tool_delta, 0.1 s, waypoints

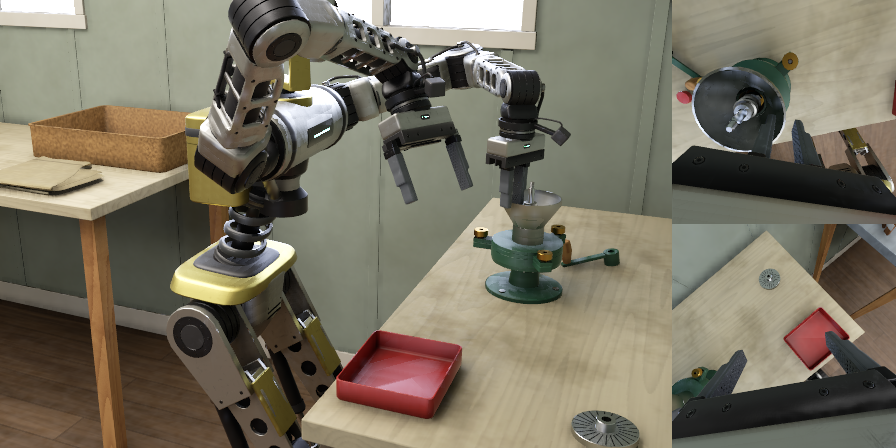R 156 333 1156, 32 86 -39, -78 0 -63, 110. L 330 429 1412, 0 100 0, -78 0 -63, 24. Base. Camera 1425, 0 32 95, 100 0 0

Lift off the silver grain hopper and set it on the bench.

R499500500 L501499502500500500500 B500500500
